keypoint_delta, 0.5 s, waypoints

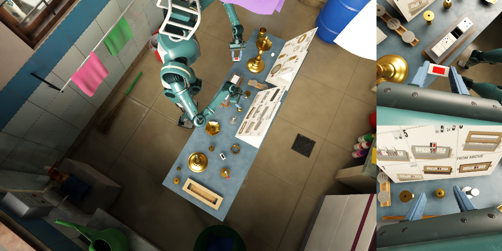R 285 1513 651, 48 86 -19, -37 0 -93, 61. L 272 1481 1002, 4 85 -52, -100 1 -6, 44. Base. Camera 2437, -6 95 31, 100 6 0

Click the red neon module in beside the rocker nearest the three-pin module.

R506493422490500414417499472 L484555381463500525447500482 B500500500
